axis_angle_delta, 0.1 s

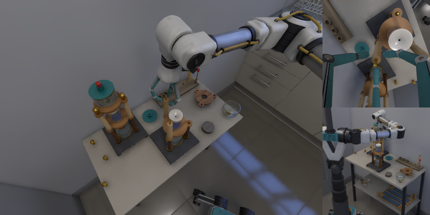R 552 -325 318, 10 -3 -99, 1 100 -3, 36, tips 0 -24 199, 21 13 199, -21 12 199. Base. Camera 395 33 835, 26 -50 -83, -92 -40 -4

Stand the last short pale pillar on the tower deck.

position: 0.0 -0.1 4.1; rotation: -0.04 0.99 0.09 0.1; gripper: 3.7; thumb: 0.0 -0.1 0.0; index: 0.0 0.0 0.0; middle: 0.0 0.0 0.0
base: 0.0 0.0 0.0
